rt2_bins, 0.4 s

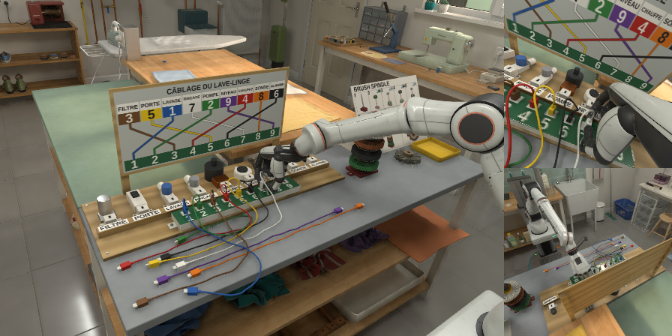R 803 179 40, 6 22 -97, 100 -9 4, 1, tips 21 51 153, 26 82 157, 10 64 89, -14 61 79, -31 60 72. Base. Camera -18 811 727, 70 -50 -51, -55 -83 6

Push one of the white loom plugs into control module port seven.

0 128 128 126 128 127 121 255 128 128 128 128 128 128 128 128 128 128 128 128 128 128 128 128 128 128
